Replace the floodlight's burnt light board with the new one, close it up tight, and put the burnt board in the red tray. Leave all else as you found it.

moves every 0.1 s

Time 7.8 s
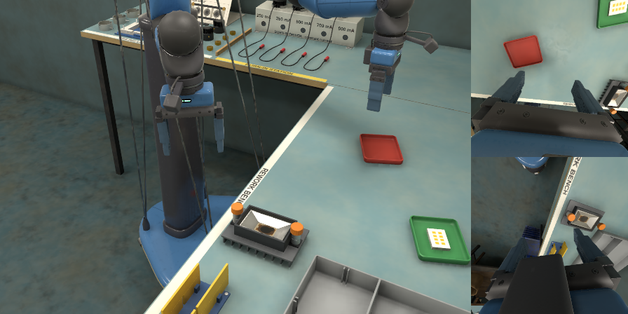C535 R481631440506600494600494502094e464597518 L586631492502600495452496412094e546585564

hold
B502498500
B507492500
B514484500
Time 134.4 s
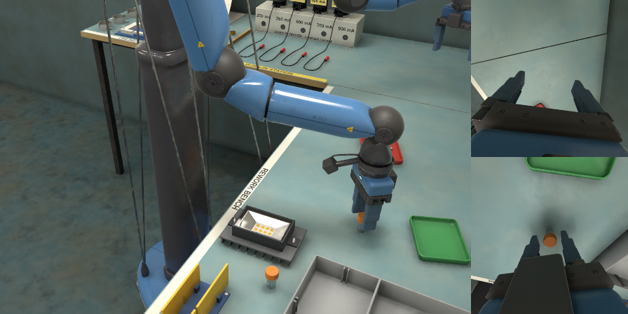C535 R569672434500600500516500401045e494594451 L657631563505600500564496424094e576585552

hold
hold
hold
R499500500500500500470
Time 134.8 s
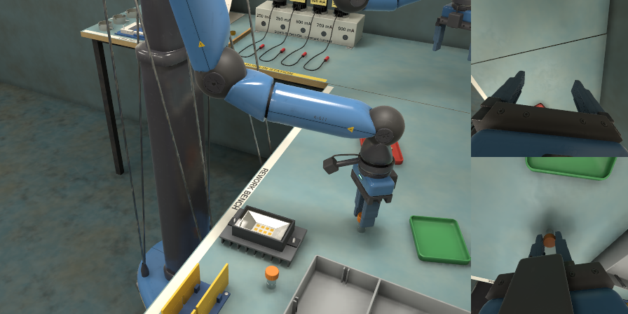C535 R570672434500600500516500401024e494594451 L657631563505600500564496424094e576585552

hold
hold
R500489500500497500500
R497478499500494500500
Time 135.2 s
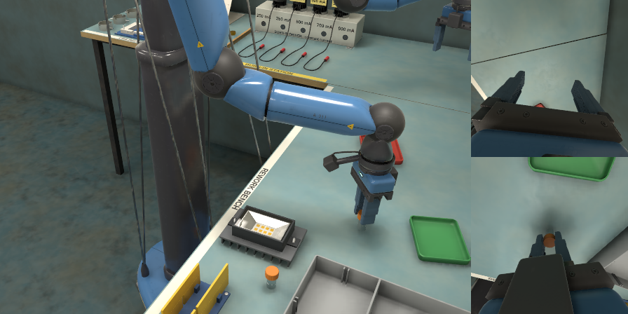C535 R569669434500600500519500402023e493594451 L657631563505600500564496424094e576585552

R486475495500490500500
R473477490500486500500
R463483485500485500500
R457489483500485501500
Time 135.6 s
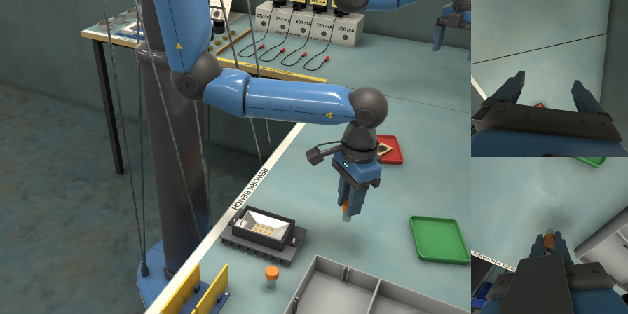C535 R557660429501600500538500408023e482596453 L657631563505600500564496424094e576585552

R455493483499485501500
R456494483499485500500
R459495484500485500500
R464496486500485501500
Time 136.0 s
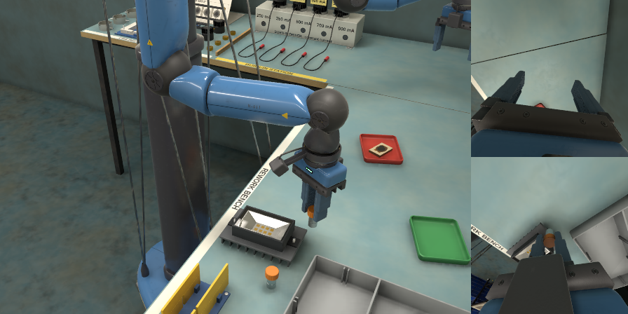C535 R538657422501600500559500419023e468597458 L657631563505600500564496424094e576585552

R472499489499486501500
R480502492499488500500
R489502495500493500500
hold
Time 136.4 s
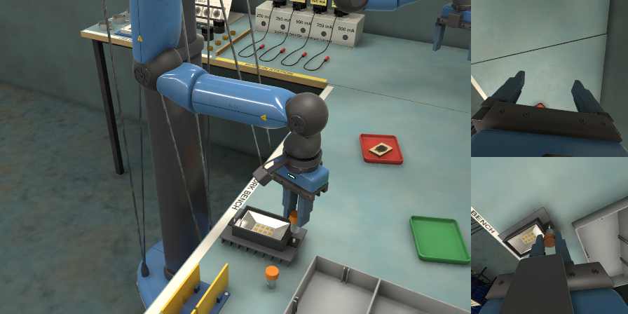C535 R531658419500600500570500428023e463596462 L657631563505600500564496424094e576585552

hold
hold
hold
R500503501
R500506501
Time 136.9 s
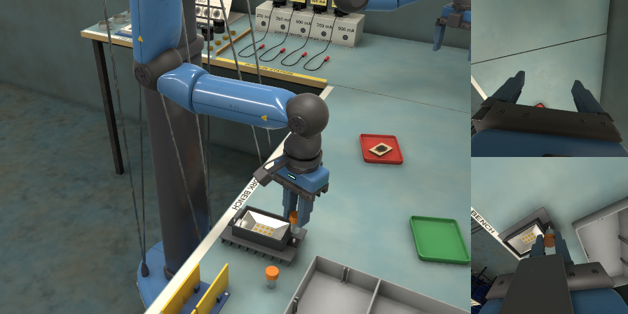C535 R531658419500600500570500428023e463596462 L657631563505600500564496424094e576585552

R500510500
R500513499
R500512500
R500508500
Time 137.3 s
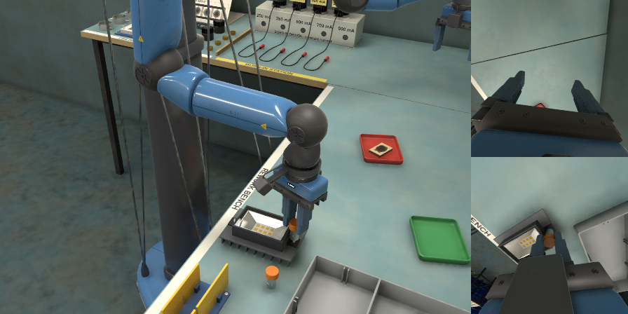C535 R531663419500600500570500428023e464596461 L657631563505600500564496424094e576585552

R500505500
R500503500
hold
hold
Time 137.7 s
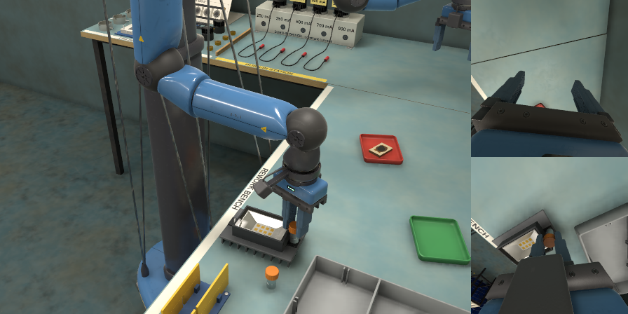C535 R531665419500600500569500428023e464596461 L657631563505600500564496424094e576585552

R500501500500521500500
R500501500500542500500
R500501500500549500500
R500501500500550500500
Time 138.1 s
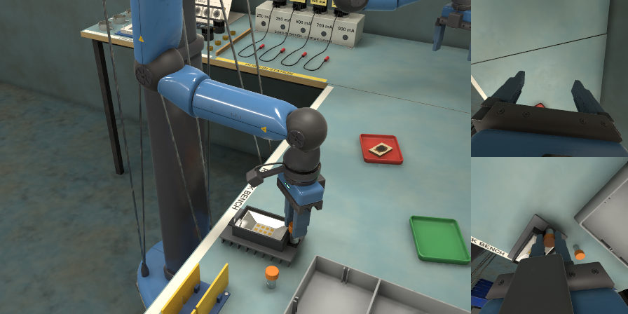C535 R531665419500600500526500404023e464596461 L657631563505600500564496424094e576585552

R500501500500550500500
R500501500500551500500
R500501501500551500500
R500501501500550500500
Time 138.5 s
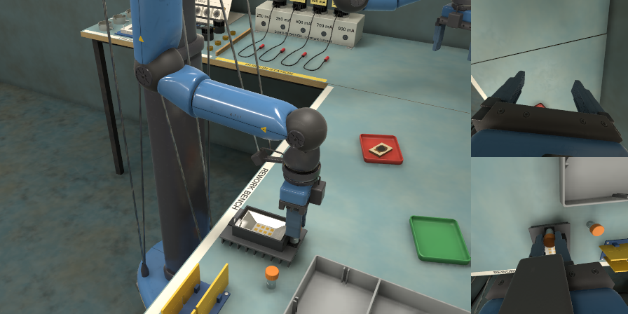C535 R531665419500600500452500412023e464596461 L657631563505600500564496424094e576585552

R500501500500550500500
R500501500500550500500
R500501501500550500500
R500501501500550500500
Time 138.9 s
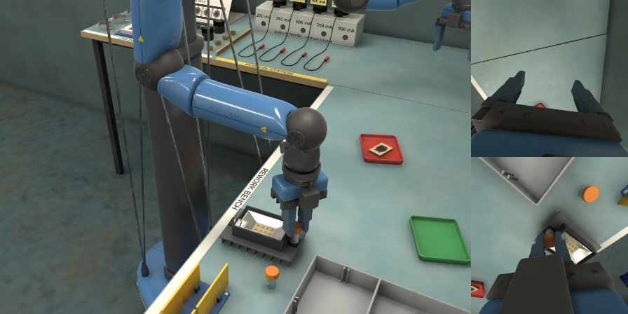C535 R531665419500600500405500469023e464596461 L657631563505600500564496424094e576585552

R500501500500551500500
R500501500500550500500
R500501500500550500500
R500501500500550500500
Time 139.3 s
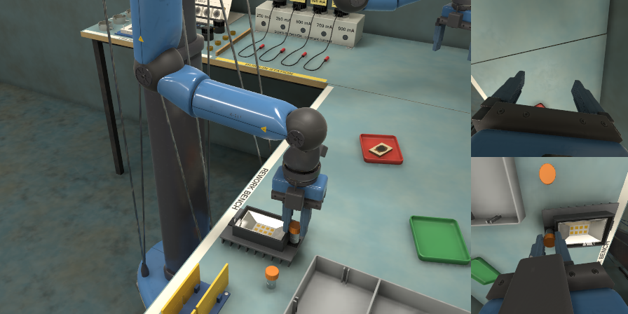C535 R531665419500600500410500544023e464596461 L657631563505600500564496424094e576585552

R500501500500550500500
R500501500500550500500
R500501500500550500500
R500501500500550500500
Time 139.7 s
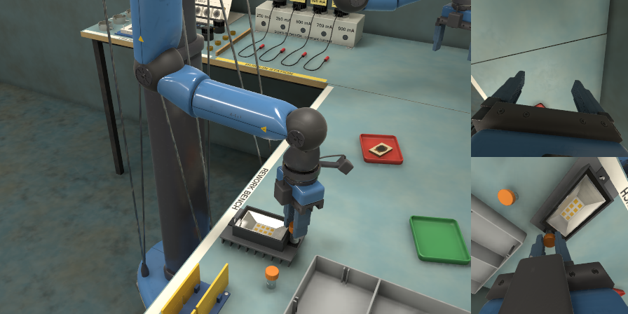C535 R531665419500600500466500594023e464596461 L657631563505600500564496424094e576585552

R500501500500550500500
R500501500500546500511
R500501500500530500500
R500501500500513500500
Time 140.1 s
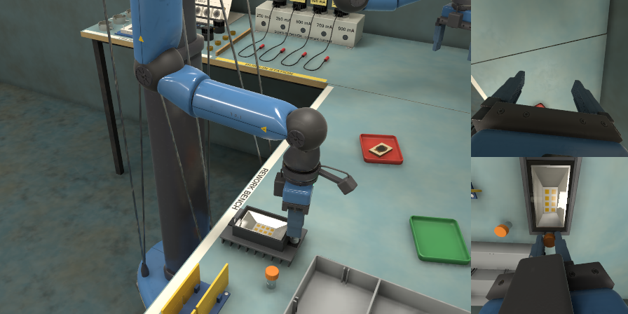C535 R531665419500600500528500596023e464596461 L657631563505600500564496424094e576585552

hold
hold
hold
hold
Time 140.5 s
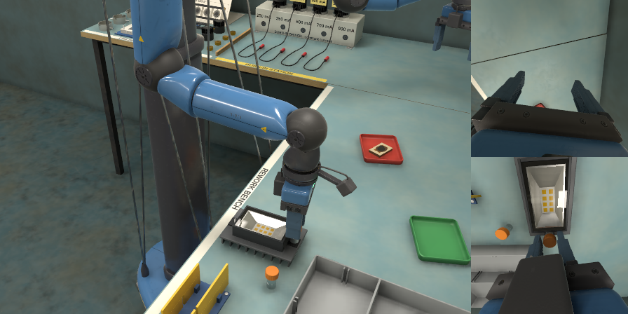C535 R531665419500600500532500595034e464596461 L657631563505600500564496424094e576586552

hold
hold
R500499500500478500500
R500499500500455500500
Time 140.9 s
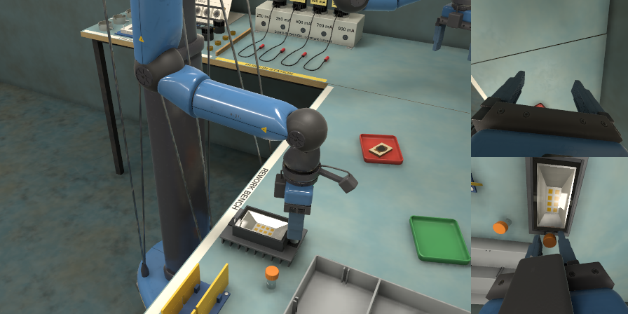C535 R531665419500600500508500600034e464596461 L657631563505600500564496424094e576585552

R500499500501447500500
R499499500501446500500
R500500500500446500500
R500500500500447500500
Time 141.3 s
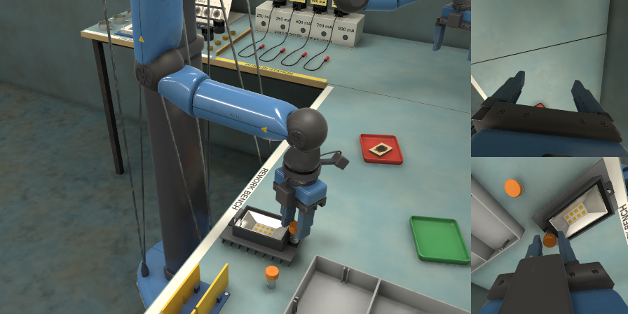C535 R531665419500600500432500574034e464596461 L657631563505600500564496424094e576585552

R500500500500447500500
R500500500500446500500
R500500500500446500500
R500499500500446500500
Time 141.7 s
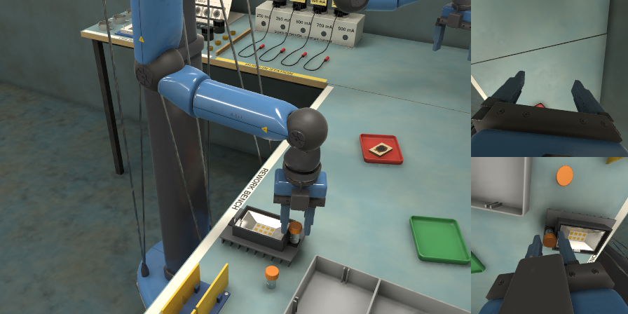C535 R531665419500600500400500500034e464596461 L657631563505600500564496424094e576585552

R499499500501446500500
R499500500501447500500
R500500500500447500500
R500500500500446500500
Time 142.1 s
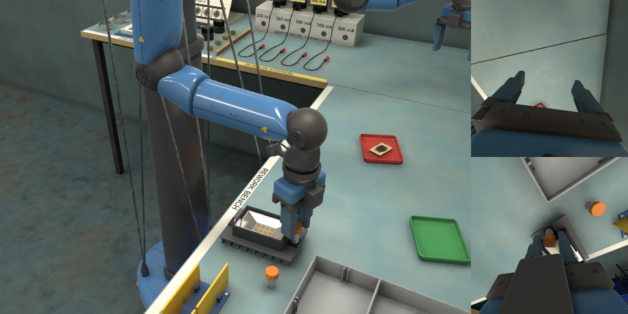C535 R531665419500600500432500427034e464596461 L657631563505600500564496424094e576585552

R500500500500446500500
R500500500500447500500
R500500500500447500500
R500500500500446500500
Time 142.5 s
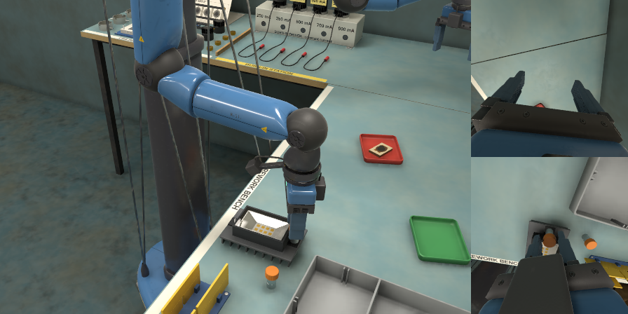C535 R531665419500600500507500400034e464596461 L657631563505600500564496424094e576585552

R500500500500446500500
R500499500500446500500
R500499500500447500500
R500500500500447500500
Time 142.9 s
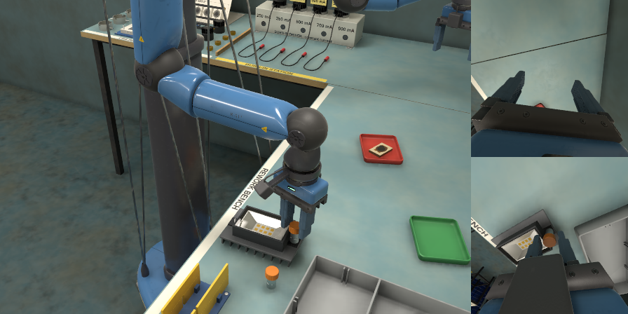C535 R531665419500600500578500437034e464596461 L657631563505600500564496424094e576585552

R499500500500446500500
R499500500500446500500
R500500500500447500500
R500500500500446500500
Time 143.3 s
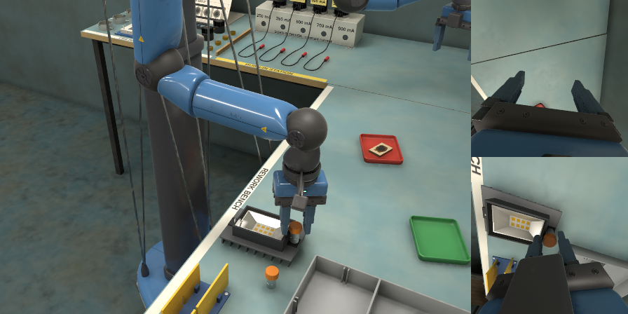C535 R531665419500600500599500515034e464596461 L657631563505600500564496424094e576585552

R500500500500446500500
R500500500501450500466
R500499500501467500500
R500499500500487500500
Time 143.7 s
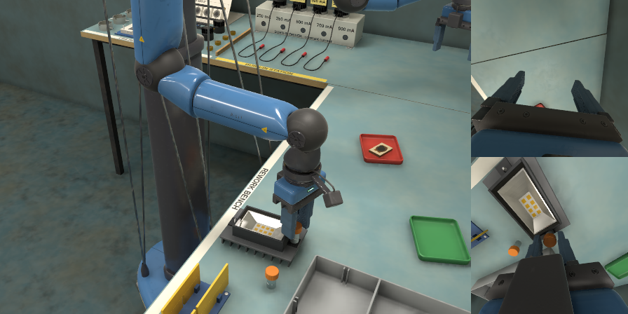C535 R531665419500600500573500568026e464596461 L657631563505600500564496424094e576585552

hold
R500500500500499500500
hold
hold
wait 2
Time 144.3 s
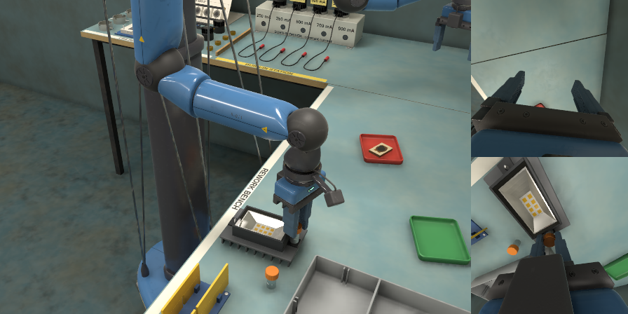C535 R531665419500600500572500569023e464596461 L657631563505600500564496424094e576585552

R499500500500523500500
R499500500500546500500
R500500500500553500500
R500500500499553500500
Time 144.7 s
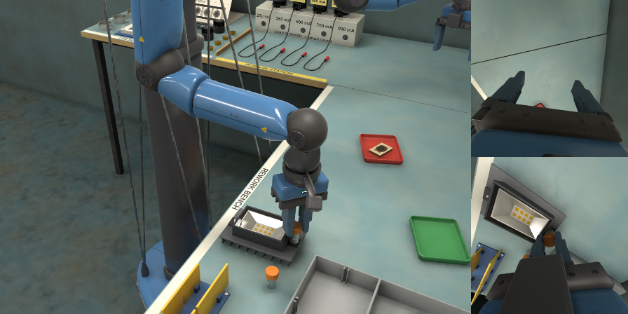C535 R531665419500600500598500521023e464596461 L657631563505600500564496424094e576585552

R500500500499553500500
R500500500500554500500
R500500500500554500500
R500500500500554500500
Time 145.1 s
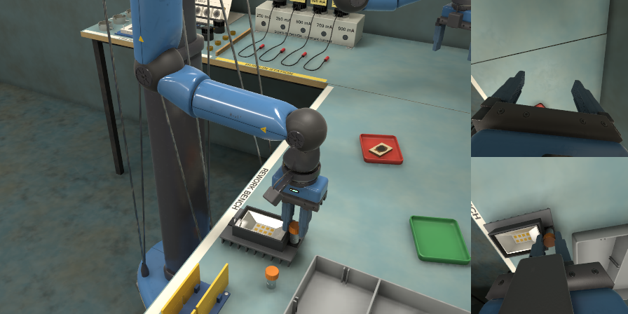C535 R531665419500600500582500443023e464596461 L657631563505600500564496424094e576585552

R500500500500554500500
R500500500500553500500
R500500500500553500500
R500500500500554501500
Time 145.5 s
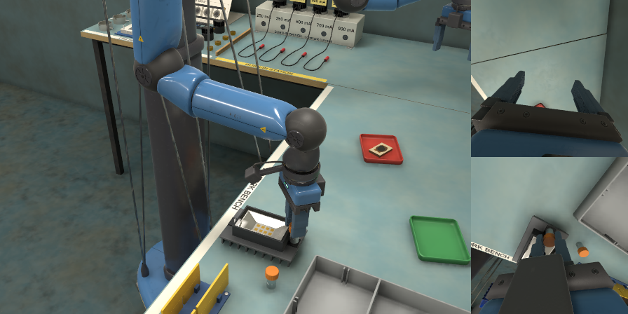C535 R531665419500600500514500401023e464596461 L657631563505600500564496424094e576585552

R500500500500554501500
R500500500500554500500
R500501500500554500500
R500501500500554500500
